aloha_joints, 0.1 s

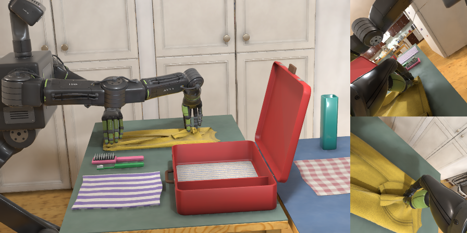R joints 83 -2 -70 25 98 -80 -68, 613 -1 47, 0 -11 -99, -2 99 -11, 0, tips 16 39 125, 22 51 126, 8 50 126, -13 47 122, -28 49 109. L joints 48 38 -68 124 78 -39 -21, 312 -60 33, 1 -47 -88, 0 88 -47, 0, tips 15 -40 125, 22 -52 126, 5 -51 125, -12 -47 122, -28 -49 109. Torso joints 280. Base. Camera 514 -2010 672, 2 96 -28, 100 -4 -5
[0.830, 0.660, -1.190, 2.164, 1.360, -0.684, -0.368, 0.00, 0.015, -0.040, 0.125, 0.022, -0.052, 0.126, 0.005, -0.051, 0.125, -0.012, -0.047, 0.122, -0.028, -0.049, 0.109, 1.457, -0.027, -1.228, 0.442, 1.703, -1.399, -1.182, 0.00, 0.016, 0.039, 0.125, 0.022, 0.051, 0.126, 0.008, 0.050, 0.126, -0.013, 0.047, 0.122, -0.028, 0.049, 0.109, 0.280, 0.000, 0.000, 0.000]

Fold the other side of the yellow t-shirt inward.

[0.828, 0.670, -1.188, 2.168, 1.369, -0.682, -0.376, 0.00, 0.020, -0.079, 0.103, 0.018, -0.028, 0.114, 0.005, -0.041, 0.119, -0.012, -0.047, 0.121, -0.027, -0.050, 0.109, 1.456, -0.031, -1.228, 0.444, 1.701, -1.397, -1.177, 0.00, 0.021, 0.079, 0.103, 0.018, 0.028, 0.115, 0.005, 0.039, 0.120, -0.013, 0.047, 0.122, -0.028, 0.049, 0.109, 0.280, 0.000, 0.000, 0.000]
